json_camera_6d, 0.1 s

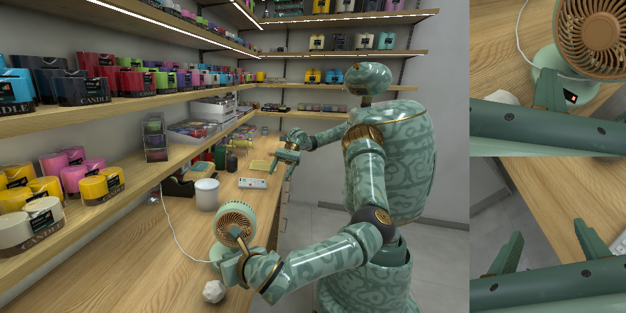R 195 77 1004, -48 80 -35, -79 -22 58, 70. L -20 270 608, -43 22 88, 87 -16 46, 0. Camera 526, 1 -94 -34
{"right": {"position": [0.195, 0.077, 1.004], "rotation": [-0.386, -0.551, -0.739, -0.786, -0.223, 0.577], "gripper": 0.070}, "left": {"position": [-0.020, 0.270, 0.608], "rotation": [-0.239, -0.963, 0.123, 0.873, -0.157, 0.462], "gripper": 0.000}}

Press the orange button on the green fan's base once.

{"right": {"position": [0.195, 0.077, 1.003], "rotation": [-0.387, -0.551, -0.739, -0.786, -0.223, 0.577], "gripper": 0.070}, "left": {"position": [-0.004, 0.267, 0.569], "rotation": [-0.272, -0.949, 0.162, 0.861, -0.166, 0.480], "gripper": 0.017}}
